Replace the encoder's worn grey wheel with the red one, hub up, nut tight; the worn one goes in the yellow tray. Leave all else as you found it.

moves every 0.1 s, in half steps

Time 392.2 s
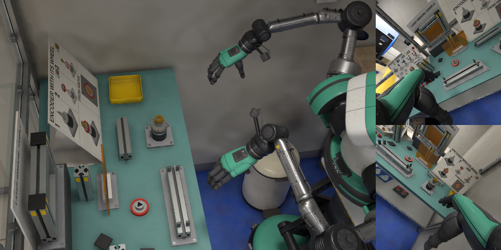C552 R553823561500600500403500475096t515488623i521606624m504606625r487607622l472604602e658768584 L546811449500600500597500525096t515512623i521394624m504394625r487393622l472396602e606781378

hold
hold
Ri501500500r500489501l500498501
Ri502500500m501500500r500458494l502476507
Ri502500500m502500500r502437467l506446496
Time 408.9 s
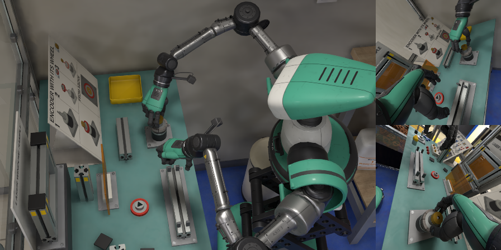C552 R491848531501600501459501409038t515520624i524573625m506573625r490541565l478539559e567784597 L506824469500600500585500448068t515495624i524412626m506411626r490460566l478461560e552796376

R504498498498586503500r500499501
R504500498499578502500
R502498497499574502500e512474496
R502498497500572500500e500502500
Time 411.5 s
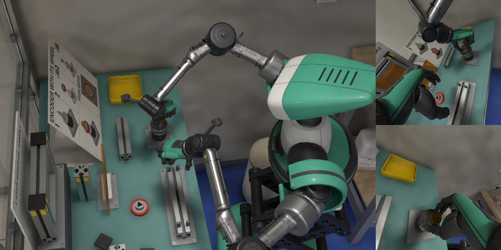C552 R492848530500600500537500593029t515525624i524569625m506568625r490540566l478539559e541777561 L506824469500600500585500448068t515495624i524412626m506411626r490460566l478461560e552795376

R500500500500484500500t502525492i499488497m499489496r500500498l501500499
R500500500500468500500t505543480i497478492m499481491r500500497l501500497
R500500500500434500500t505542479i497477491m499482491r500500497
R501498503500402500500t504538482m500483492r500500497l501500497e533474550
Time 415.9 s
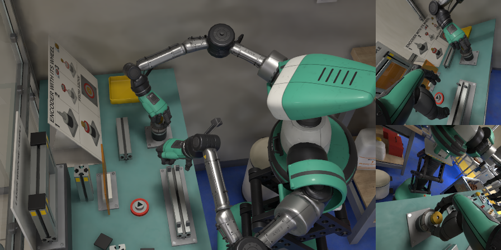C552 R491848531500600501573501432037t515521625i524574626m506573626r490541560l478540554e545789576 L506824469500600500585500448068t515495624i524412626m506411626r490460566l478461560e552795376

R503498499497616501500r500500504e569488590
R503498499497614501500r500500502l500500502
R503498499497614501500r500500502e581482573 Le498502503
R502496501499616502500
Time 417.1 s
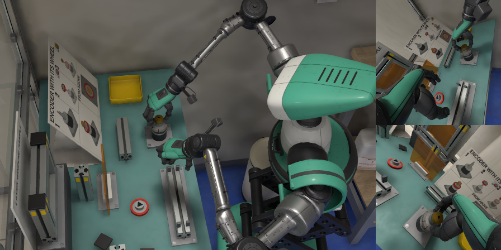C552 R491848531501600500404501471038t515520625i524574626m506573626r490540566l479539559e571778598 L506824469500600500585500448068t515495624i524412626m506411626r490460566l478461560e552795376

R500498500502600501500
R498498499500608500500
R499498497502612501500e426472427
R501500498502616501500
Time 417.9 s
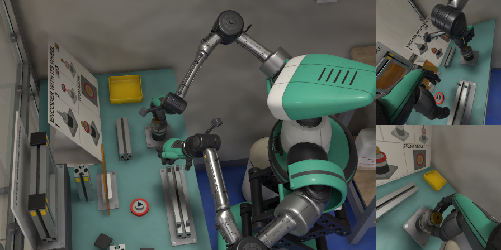C552 R491848531499600499474500597038t515520625i524574626m506573626r490540566l479539559e547775571 L506824469500600500585500448068t515495624i524412626m506411626r490460566l478461560e552795376

R504502498499608497500e462516435
R502500497499584497500e476502447
R501498498499558497500
R503498499500528500500
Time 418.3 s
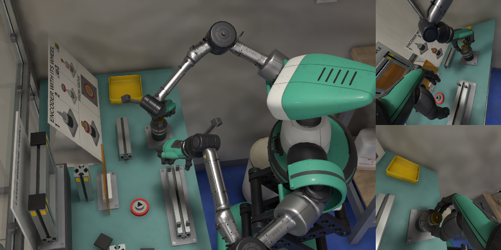C552 R491847530499600500536500593038t515520625i524574626m506573626r490540566l479539559e542776561 L506824469500600500585500448068t515495624i524412626m506411626r490460566l478461560e552795376

R504502501500508500500
hold
hold
R500500500500496500500t500504500i500494500m500496500
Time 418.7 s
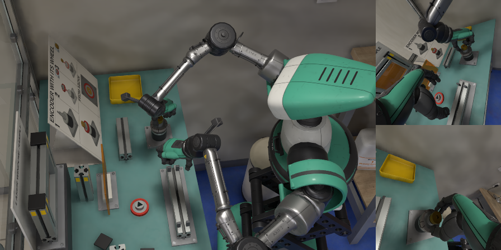C552 R492848531499600500539500592038t515520625i524574626m506573626r490540566l479539559e541777561 L506824469500600500585500448068t515495624i524412626m506411626r490460566l478461560e552795376

R500500500500494500500t500505500i500493500m500494500
R500500500500494500500t500505500i500493500
R500500500500492500500t500505500i500497500m500495500
R500500500500486500500t501510497i499493498m500495498r500500499l500500499
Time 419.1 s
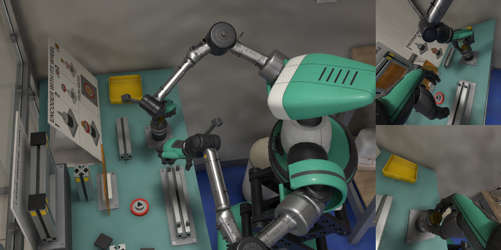C552 R492848531499600500535500594028t515525625i524568626m506567626r490540566l479539559e542777561 L506824469500600500585500448068t515495624i524412626m506411626r490460566l478461560e552795376

R500500500500474500500t502521493i498487496m500491496r500500497l500500497e508486506
R500498500501440498500t502522493i498486496m500491496l501500497
R500498500501406498500t501519494i499488496m500493497r500500497
R499496502500390500500t501521494i499486496m499491497r500500497l501501498e541472560
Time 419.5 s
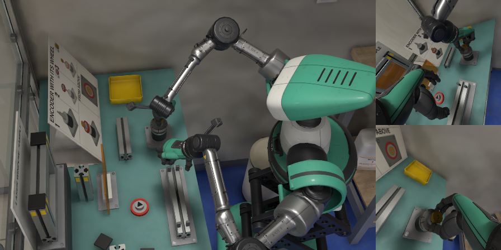C552 R491848531500600500504500600024t516528624i524567626m506565624r490540563l479539557e545773566 L506824469500600500585500448068t515495624i524412626m506411626r490460566l478461560e552796376

R500498500500386500500t502523492i498485495m499490496l500500498
R500498500500386500500t503526491i498485495m500489496r500500497l500500498
R501498498500386500500t503524492m500490496l500500498
R499496497500386500500t503522493i498486496m500491496r500501497l500501498e567534593
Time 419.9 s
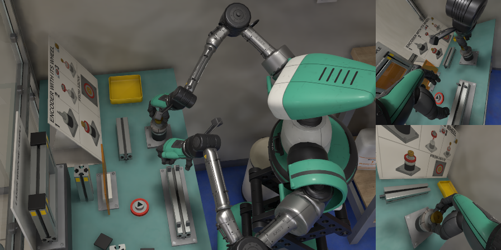C552 R491848531500600500422500563023t515528624i525566625m506565625r490540560l479540554e556772582 L506824469500600500585500448068t515495624i524412626m506411626r490460566l478461560e552795376

R501498496500386500500t503520494i497487497m500492497l500501498
R501498496499390502500t503517495i498489497m500493497r500501498l500501498e565558574
R501498496499394502500t503514496i498490497m500494498r500501498
R502498497498404499500t503512497i499491497m500495498l500501499
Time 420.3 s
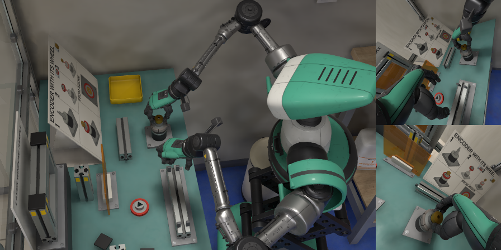C552 R491848531500600501401500487023t514528624i524566626m506566625r490541557l478541552e569782598 L506824470500600500585500448068t515495624i524412626m506411626r490460566l478461560e552795376

R501498496498412499500r500501499
R501498496498416499500t504515496i498490497m500493498r499501499
R501496496497418501500t504518495i498489497m500492498e494534505
R502496494497416501500t504521494i498488497m500492497e482550497
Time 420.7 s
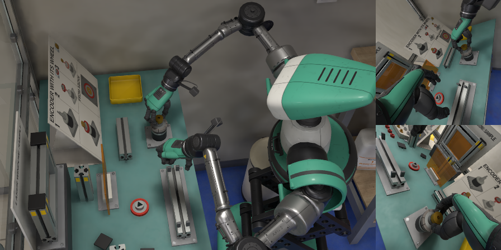C552 R491848531500600501427501432024t514527624i524566625m505565625r490543556l478542551e572788601 L506824469500600500585500448068t515495624i524412626m506411626r490460566l478461560e552795376

R502498494498410499500t504521494e465558488
R501498496499400497500t503519494i499489497m501494497
R502498497499390497500t503517495i499490497m501495498
R503498495498384499500t502516496
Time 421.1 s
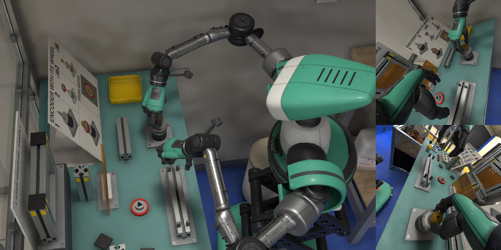C552 R490848531499600501489501401023t515527624i524566626m506565624r489543556l478542551e562797596 L506824469500600500585500448068t515495624i524412626m506411626r490460566l478461560e552796376

R503498495498384499500t502515496i498491497m500496498
R502498497501384498500m500496499e423500415
R502498497501384498500t502515496e429486407
R502496497502384497500t502517495i498490497m500495498
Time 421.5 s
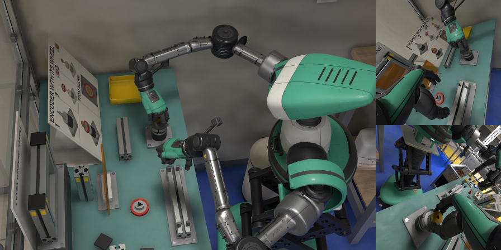C552 R490848531499600499567500426024t516527624i524566625m506565625r489543556l478542551e547798580 L506824469500600500585500448068t515495624i524412626m506411626r490460566l478461560e552795376

R501498498504386498500t501519495i498488497m500494498
R501498498503388499500e462476422
R501496498503396499500e476444432
R502496501504418498500t500516495e486444446
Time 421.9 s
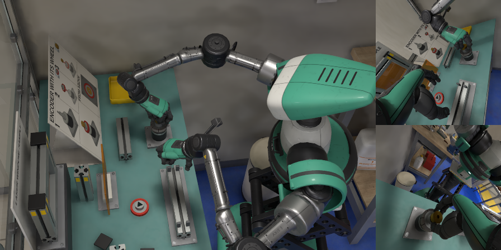C552 R491848530499600498599501488023t517528624i524567626m506565625r489543556l478542551e539792564 L506824469500600500585500448068t515495624i524412626m506411626r490460566l478461560e552796376

R502496501504444498500t500514496i498489497m500495498
R501496503503472499500t499512497i498490497m500496498
R499496502t499510498i498491498m500497499
Rt499508498i499492498m500497499
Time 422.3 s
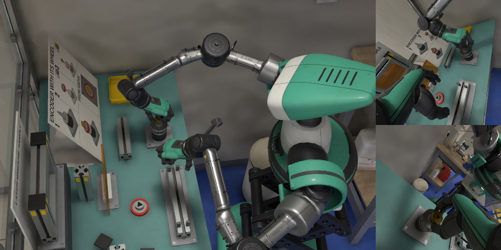C552 R491848530500600499598500522024t515527624i524567626m506566625r489543556l478542551e538789560 L506824469500600500585500448068t515495624i524412626m506411626r490460566l478461560e552795376

Rt500510498i499491498m500496499
R500498500t500507498i499494498m500497499
R500498500502504501500t500502500i499499500m500499500
R500498500502508501500t500499500i500501500m500501500e499492497
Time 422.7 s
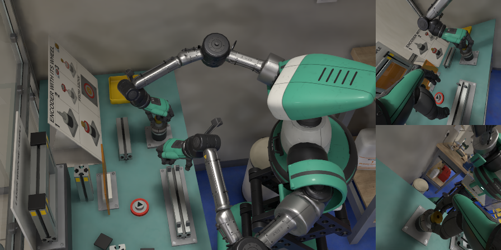C552 R491848530500600500598500521025t515527624i524568626m506566625r489543556l478542551e538789560 L506824469500600500585500448068t515495624i524412626m506411626r490460566l478461560e552795376

R500498500500518500500t500499500i500501500m500502500
R500498500500536500500t500498500i500502500m500502500
R500500500500570500500t500497500i499502500m500502500
R502500501500598500500t500495500i499506500m500505500r500499502l500499501e519504550
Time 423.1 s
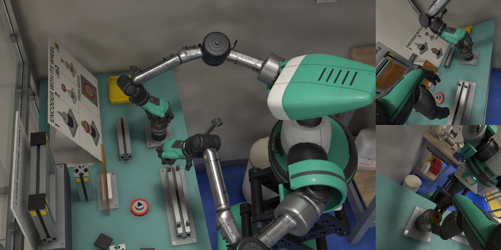C552 R490848530499600500600501492030t515525624i524571626m506569625r489543556l478542551e539789563 L506824469500600500585500448068t515495624i524412626m506411626r490460566l478461560e552795376

R502500504498612499500i500504499r501497503l500500503
R502498501497614501500i500501499r500498506l500499504e546496585
R502500501497616501500r500499504l501497504
R502498501497616501500r500500503l501498505e570488592
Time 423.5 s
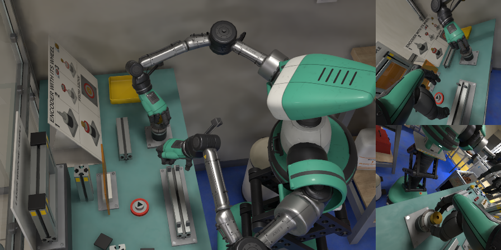C552 R491848531500600501562501422038t515521624i524574625m506573625r490540561l478540555e547789579 L506824469500600500585500448068t515495624i524412626m506411626r490460566l478461560e552796376

R502498501497614501500r500500502
R504498501499614502500r500500502
R504502501499616502500r500500502l500500502e580482563
R503498499498612503500r500500502
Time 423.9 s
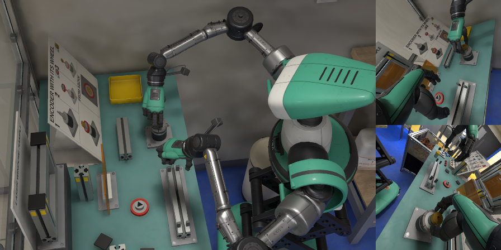C552 R491848531500600501483501401038t515521624i523574625m506573625r490540564l478539559e563785594 L507824469500600500585500448068t515495624i524412626m506411626r490460566l478461560e552795376

R503500499499598502500r500500502e557462527
R501498498499588502500l501500500
R503498499499580502500e528458502
R504498498499574502500e516472499
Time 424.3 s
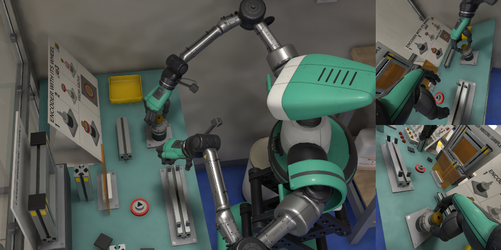C552 R491848531501600500426501433038t515521624i523574625m506573625r490540566l479539560e572777598 L506824469500600500585500448068t515495624i524412626m506411626r490460566l478461560e552795376

R504500498500572500500e503494499
R501502498502574501500e490516500
R498500499502586501500e476524496
R500498500501596503500
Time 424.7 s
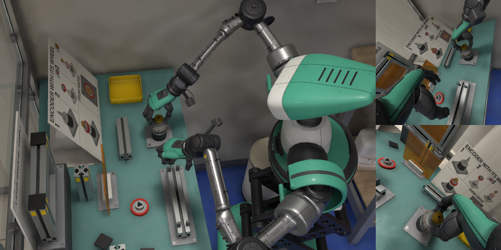C552 R491848531501600500401501483038t515521624i523574625m506573625r490540566l479539560e570779597 L506824469500600500585500448068t515495624i524412626m506411626r490460566l478461560e552795376

R500498500501606503500
R500498500502612501500
R501500498501614498500
R501500498501614498500e428482414
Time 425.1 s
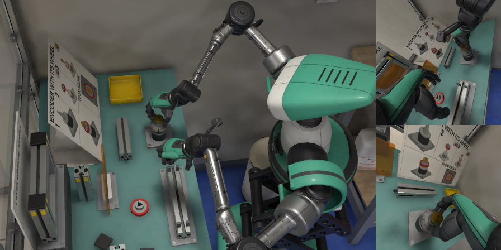C552 R491848531500600499419500558038t515521624i523574625m506573625r490540566l479539560e557775585 L507824469500600500585500448068t515495624i524412626m506411626r490460566l478461560e552795376

R501500498501616498500
R503500499501616498500e442496411
R504502498501614498500
R501500498501612498500e461516434
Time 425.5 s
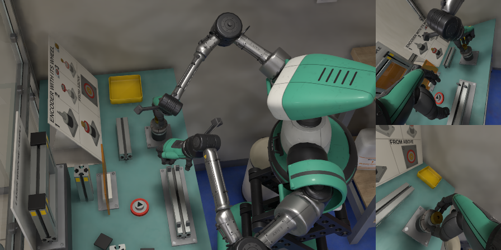C552 R491848531498600499489500599038t515521624i523574625m506573625r490540566l479539560e545775569 L506824469500600500585500448068t515495624i524412626m506411626r490460566l478461560e552795376

R503500499499592497500
R503500499499566497500e482510466
R503500499499536497500
hold
